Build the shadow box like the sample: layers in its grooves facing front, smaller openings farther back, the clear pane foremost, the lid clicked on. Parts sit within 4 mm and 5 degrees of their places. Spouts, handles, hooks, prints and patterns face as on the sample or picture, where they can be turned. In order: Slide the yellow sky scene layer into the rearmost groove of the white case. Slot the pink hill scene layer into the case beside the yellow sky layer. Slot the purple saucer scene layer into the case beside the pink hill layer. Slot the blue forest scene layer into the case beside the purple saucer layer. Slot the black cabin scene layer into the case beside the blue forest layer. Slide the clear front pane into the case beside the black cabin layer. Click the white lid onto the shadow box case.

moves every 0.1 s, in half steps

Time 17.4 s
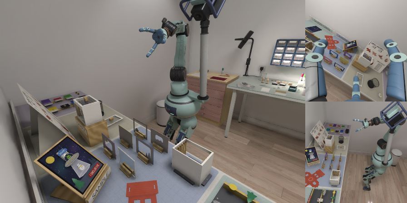C523 R494505470450529418416508554142t500418647i571541647m429541647e561488601

hold
B502502500
B507507500
B513514500
B520521500
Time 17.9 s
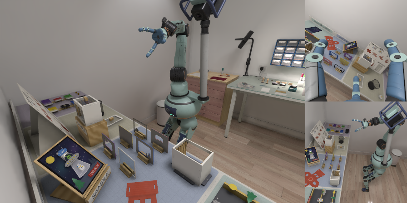C523 R494505466450529418416508554142t500418647i571541647m429541647e561488597

B526527500
B529530500
B531533500
B532534500
B531533501
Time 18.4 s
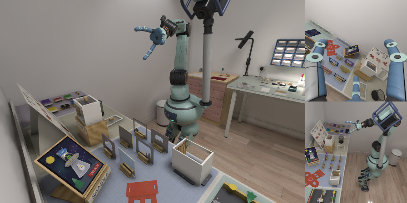C523 R491506441450529418416508554142t500418647i571541647m429541647e558488575

B529530501
B525526500
B521521500
B514515500
B507508500
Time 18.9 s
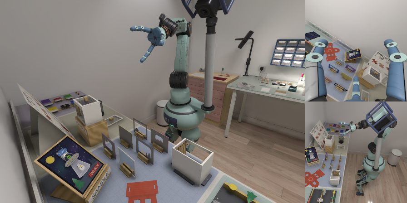C523 R489506424450530418416508554142t500418647i571541647m429541647e555488556

hold
hold
hold
hold
hold
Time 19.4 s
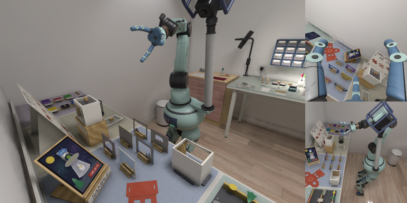C523 R489506425450529418416508554142t500418647i571541647m429541647e555488556

hold
hold
R493506498505500502500t500512500i490494500m510494500
R485514493512500504500
R475526488519502506500t500510499i491495499m509495499
R468536486526502508500t500506499i491495499m509495499
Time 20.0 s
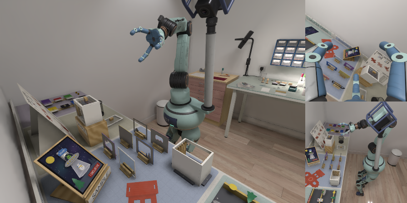C523 R486509424449535421416501555123t500430647i560535647m440535647e555486552

R461546484535498509500t500506500i490495500m510495500
R456554483539496510500t500506500i490494500m510494500
R456558483541494509500t500506500i489494500m511494500
R457560485541492507500t500507500i490494500m510494500
R460564488542488505500t500508500i490494500m510494500
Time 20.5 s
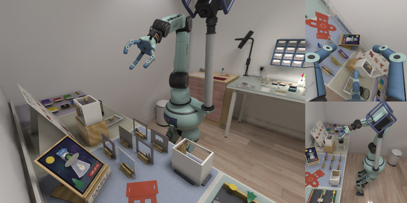C523 R474524420449557435415475546093t500440646i545526647m455526647e550480536

R465564489540486501500t500509500i490494500m510494500
R467566490538484500500t500509500i490494500m510494500
R470566491535480498500t500509500i490494500m510494500
R472566493537478496500t500511500i490494500m510494500
R474566492534476495500t500512500i489494500m511494500
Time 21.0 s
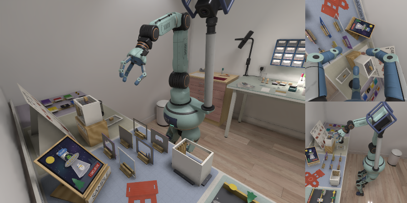C523 R466543418459578452409464520060t500455647i530517647m470517647e541478518

R478566493532472493500t500512500i489494500m511494500
R481568494528470490500t500512500i491495500m509495500
R484568495526468489500t500512500i495497500m505497500
R484568495523466488500t500512500i497498500m503498500
R485564494518466485500t500503499i494497498m506496498
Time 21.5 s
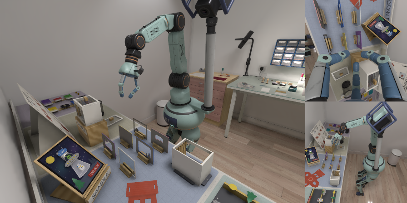C523 R461562417479591465405472484030t500475647i519511647m481511647e529480502

R487562494516466484500t500508496i486492493m514492493
R489562493511464483500t500503499i497498499m503498499
R491560492507462483500t500508498i494496497m506497497
R492556494502464482500t500510497i491495495m509495495
R492550494499466484500t500498502i507504503m493504503
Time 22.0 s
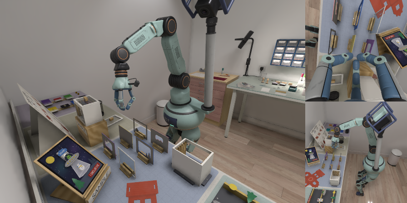C523 R459579415506596471414490450005t500485643i507504642m493504642e514486489

R494542494497470486500
R494536496495474487500
R495528498494480489500t500498501
R495522498496486493500
R499514498497490497500
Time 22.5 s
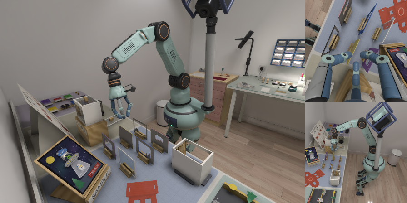C523 R458588414523593471426497433024t500479646i517510646m483510646e504492483

R499508498497494499500
hold
hold
hold
R499512498
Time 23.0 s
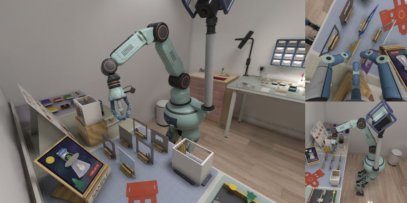C523 R458589414524592470428497431025t500479647i517510646m483510646e503493482

R498528494499500498500
R497544492499498498500
R495556491
R496556493
R499548496499500498500t500505500i496498500m504498500
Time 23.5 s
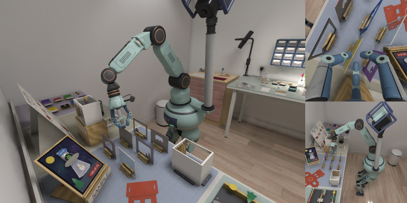C523 R457600412526592470428497430025t500479647i517510646m483510646e498497478

R499536498
R500526500t500505500i496498500m504498500
R500514500t500505500i496497500m504498500
Rt500505500i496497500m504498500
Rt500505500i495497500m504497500
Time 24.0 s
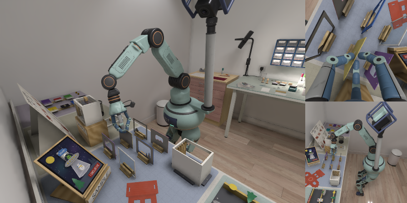C523 R457607412526592470428498430010t500487647i512506647m488507647e496500476

Rt500505500i495498500m505497500
Rt500505500i495497500m505497500
Rt500500499i500500499m505497500
R500496500t500504498i496497497m504497497
R500484500t500509495i491494494m508494494
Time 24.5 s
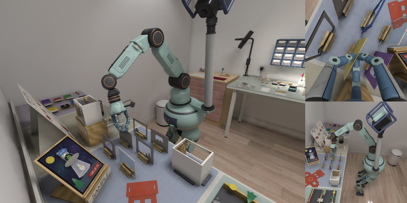C523 R457606412526592470428498430003t500490647i508505647m493505647e496499476

R500468500t500513493i487491491m511492491
R503444501i487492492
R508420497t500511494m511492492
R521404488499500498500
R535400478499500496500m512493492
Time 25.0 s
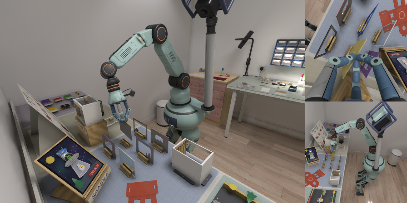C523 R460589411526592470428497430000t500491646i505504645m494504646e503494481

R555418462499498496500
R573440448497498497500
R587470439496500495500
R595490432498500494500
R596498429498500494500
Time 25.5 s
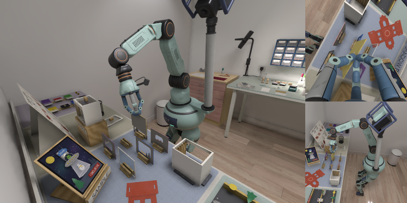C523 R480575396529590468429499430000t500491646i505504645m494504646e512490480

R596500427496500495500
R596502427496500495500
R598500427496500495500
R598500428496500495500
R592500430496500495500
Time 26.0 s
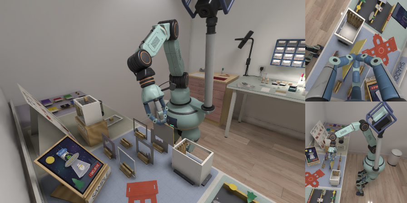C523 R506575376533588466429500430000t500491646i505504645m494504646e518491473

R587500434
R576502443497500497500
R559504457497500497500
R542506469
R524504483
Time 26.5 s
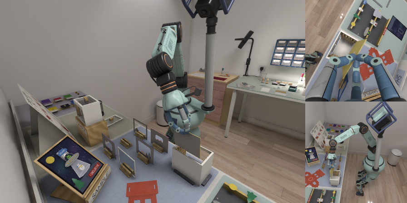C523 R525576362535587465429500430000t500491646i505504645m494504646e523494465

R510504492
hold
hold
hold
hold
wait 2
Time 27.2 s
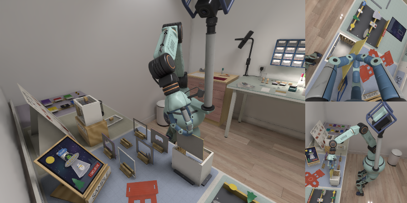C523 R526576361535587465429500430000t500491646i505504645m494504646e523495464

R498504505490494501500
R496508508482488502500
R498510507487490500500
R499512503
R497512503
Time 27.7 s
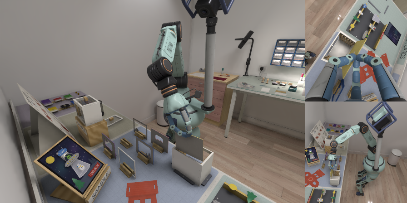C523 R526579362537584460433494426000t500491646i505504645m494504646e522494466

R494508506
R494504506
R497504503
R502508499504500505500
R506512494507500508500
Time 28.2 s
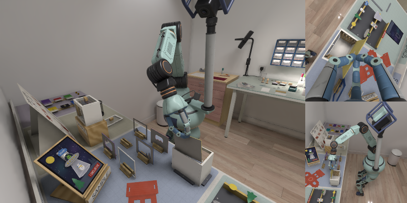C523 R525581363535585461433494426000t500491646i505504645m494504646e522494466

R509518490509500508500
R509524490509500508500
R504516494
hold
hold
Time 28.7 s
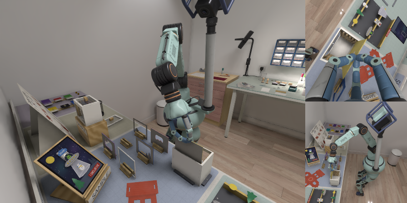C523 R527584362531588465434494425000t500491646i505504645m494504646e523496462

hold
hold
R501516497503500501500
R503532497503500503500
R503544497
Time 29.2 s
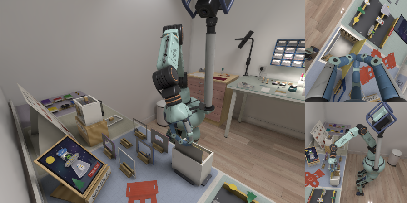C523 R527589361530589466434494425000t500491646i505504645m494504646e523497461

R502548499
R498542501
R498530501
R500520500
R500514500
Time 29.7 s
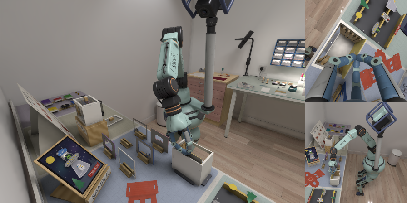C523 R527598361530589466434494425000t500491646i505504645m494504646e523500457

R500508500
hold
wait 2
R500500500t500506497i494496496m506496496
R500502500t500501500i499500500m501500500
Rt500498500i502501500m498501500
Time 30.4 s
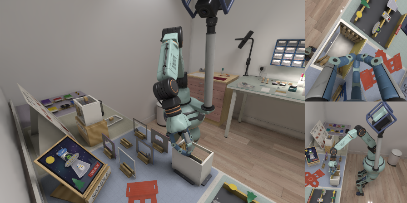C523 R527599361530589466434494425001t500490647i506505646m493505646e522500457

Rt500496500i504502500m497502500
Rt500496499m497502499
hold
Ri503501501m497501501
hold
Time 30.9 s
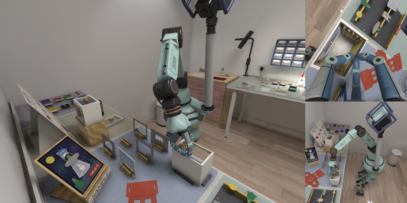C523 R527599361530589466434494425010t500486646i510507646m490507646e522500457

R499488503i502501501
R494472508t500497501i504502501m495502501
R479468532500502500500t500494500i507503500m493504500
R460474562502504499500t500494500
R447486586502504499500
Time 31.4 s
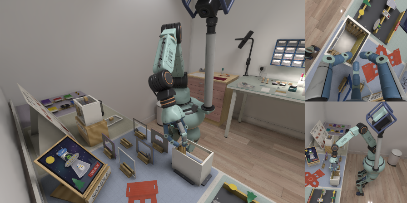C523 R521593371530589466432495427024t500480646i517510646m483510646e522495464

R439498599501504497500
R436508602501506497500
R436512602502506499500
R444516591502504499500
R454522577504504499500
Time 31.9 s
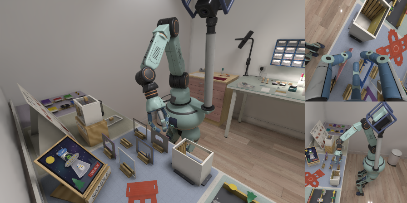C523 R505595397530589464429496430026t500479646i518510646m482511646e519488480

R467526551
R480528528
R491520511
R498510505
R501504502500500500500
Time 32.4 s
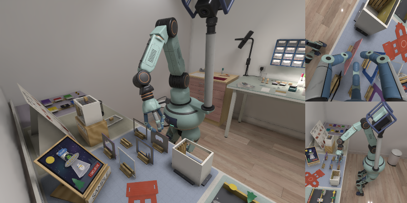C523 R501600403530589465428497431026t500479646i518510646m482511646e517488481

hold
hold
R499512498
R499522498t500504500i496498500m504498500
R501526497
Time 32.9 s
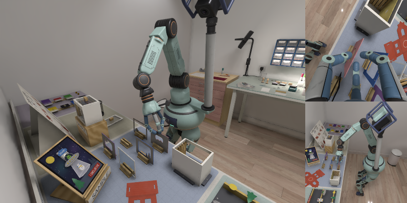C523 R501603403530589465428497431022t500481646i516509646m483510647e516489480

R501520497t500504500i496498500m504497500
R500512500t500504500i496498500m504497500
Rt500504500i496498500m504497500
Rt500504500i496498500m504498500
Rt500504500i496498500m505498500
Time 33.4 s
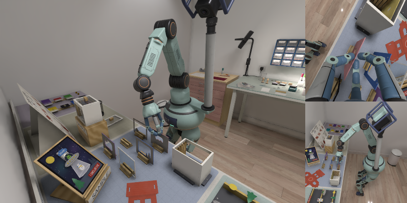C523 R501606403530589465428497431009t500488646i511506647m489506647e515490478

Rt500504500i496497500m505498500
Rt500504500i496497500m505497500
Rt500499500i495497500m505497500
Rt500503499i497498498m503497498
R500498500t500507496i492495494m507495494
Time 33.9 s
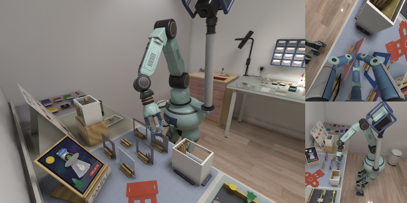C523 R501606403530589465428497431002t500489647i507504647m494504647e515490478

R500486500t500512494i488493491m512492490
R502470499i488493491m513492491
R504452499i488493492
R505438496
R511428490499500498500
